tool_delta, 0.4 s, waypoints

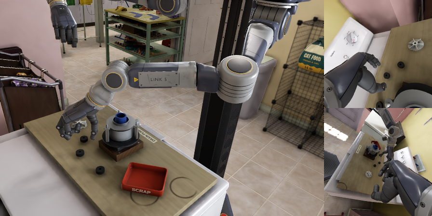R -312 294 927, 0 100 0, 53 0 -85, 16, tips 17 25 107, 17 68 108, 6 43 74, -10 40 66, -22 39 60. L -212 469 630, 0 100 -1, 100 0 -1, 56, tips 15 -11 124, 24 -82 125, 6 -82 125, -10 -40 66, -21 -39 60. Base. Camera 567, 4 49 87, 100 -7 0

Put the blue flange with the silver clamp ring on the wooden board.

R500500500500500500500t500499500i500499500m500500500r500500500l500500500 L521549432499500521501t500499500i500500500m500500500r500500500l500500499 B500500500
